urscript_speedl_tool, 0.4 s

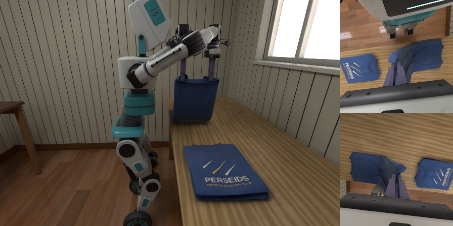R 244 154 1006, 1 100 0, 5 0 -100, 8. L 75 154 998, 0 100 -1, -6 1 100, 7. Base. Camera 507, 0 35 94, 100 0 0

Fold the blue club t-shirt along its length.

speedl(in_tool([0.000, -0.049, 0.044, 0.00, 0.00, 0.00]), a=5) # right
rq_move(240) # right
speedl(in_tool([-0.001, 0.050, 0.043, 0.00, 0.00, 0.00]), a=5) # left
rq_move(242) # left
set_base([0.000, 0.000, 0.000])
